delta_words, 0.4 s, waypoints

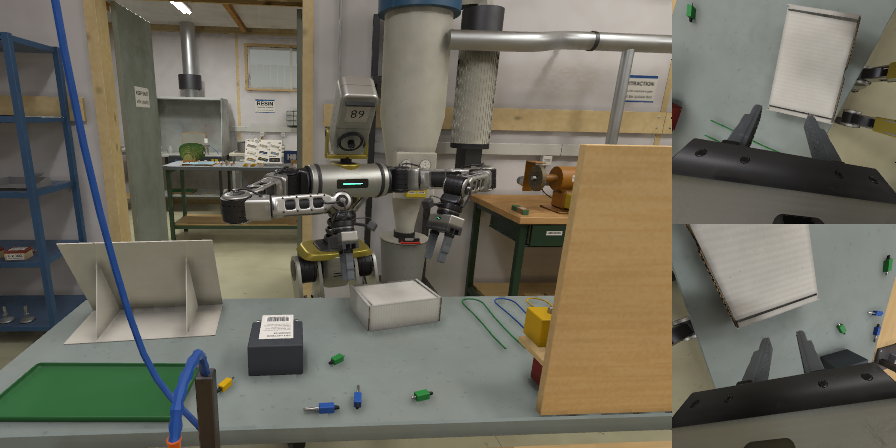R 43 422 1063, 12 93 -33, 25 -36 -90, 35. L 289 369 1091, -28 93 -25, -29 17 94, 60. Base. Camera 550, 1 25 97, 100 -2 0

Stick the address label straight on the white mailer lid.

R left 137 up 3 near 69 tipnear 25 cw 3 tipright 9 L tipaway 0 open 1
